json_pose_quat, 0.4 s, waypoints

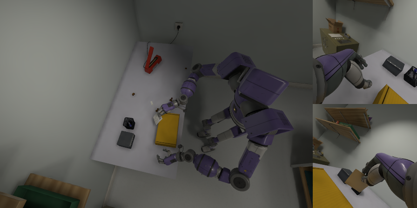R 561 -93 929, 69 20 -69, 67 18 72, 0, tips 14 42 123, 23 54 125, 6 53 124, -10 44 56. L 597 190 877, 49 -59 -64, -77 -63 0, 46, tips 15 -16 124, 24 -77 125, 6 -77 125, -10 -40 66. Base. Camera 570 347 1972, 0 -46 -89, -99 14 -8
{"right": {"position": [0.561, -0.093, 0.929], "rotation": [0.235, 0.555, 0.733, 0.315], "gripper": 0.000, "thumb": [0.014, 0.042, 0.123], "index": [0.023, 0.054, 0.125], "middle": [0.006, 0.053, 0.124], "ring": [-0.010, 0.044, 0.056]}, "left": {"position": [0.597, 0.190, 0.877], "rotation": [0.182, 0.819, -0.387, 0.382], "gripper": 0.046, "thumb": [0.015, -0.016, 0.124], "index": [0.024, -0.077, 0.125], "middle": [0.006, -0.077, 0.125], "ring": [-0.010, -0.040, 0.066]}, "base": [0.000, 0.000, 0.000]}

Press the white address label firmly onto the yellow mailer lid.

{"right": {"position": [0.544, -0.074, 0.929], "rotation": [0.189, 0.439, 0.802, 0.358], "thumb": [0.014, 0.049, 0.121], "index": [0.022, 0.049, 0.123], "middle": [0.005, 0.049, 0.123]}, "left": {"position": [0.588, 0.162, 0.879], "rotation": [0.134, 0.796, -0.458, 0.372], "gripper": 0.035, "thumb": [0.015, -0.024, 0.124], "index": [0.024, -0.072, 0.125], "middle": [0.006, -0.072, 0.125]}}
